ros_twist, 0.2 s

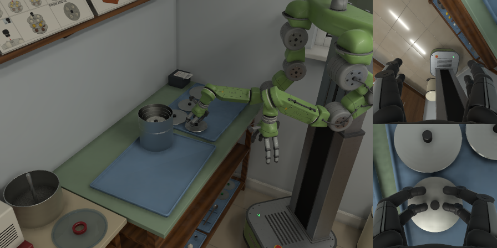R 494 -404 30, 23 -34 -91, -83 -56 0, 29, tips 19 -23 130, 18 22 131, -18 22 131, -18 -22 131. L 355 158 228, 0 0 -100, 0 -100 0, 126, tips 18 74 147, 18 -74 147, -18 -74 147, -18 74 147. Base. Camera 1007 1234 1177, -23 -80 -56, -96 27 1

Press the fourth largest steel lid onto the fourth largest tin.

right_twist: {linear: {x: -0.001, y: 0.000, z: -0.002}, angular: {x: 0.00, y: 0.00, z: 0.00}}
right_gripper: {position: 0.026}
right_thumb: {thumb_x: 0.000, thumb_y: 0.015, thumb_z: 0.000}
right_index: {index_x: 0.000, index_y: -0.015, index_z: 0.000}
right_middle: {middle_x: 0.000, middle_y: -0.014, middle_z: 0.002}
right_ring: {ring_x: 0.000, ring_y: 0.014, ring_z: 0.002}
left_twist: {linear: {x: 0.000, y: 0.000, z: 0.000}, angular: {x: 0.00, y: 0.00, z: 0.00}}
left_gripper: {position: 0.126}
left_thumb: {thumb_x: 0.000, thumb_y: 0.000, thumb_z: 0.000}
left_index: {index_x: 0.000, index_y: 0.000, index_z: 0.000}
left_middle: {middle_x: 0.000, middle_y: 0.000, middle_z: 0.000}
left_ring: {ring_x: 0.000, ring_y: 0.000, ring_z: 0.000}
cmd_vel: {linear: {x: 0.000, y: 0.000}, angular: {z: 0.00}}
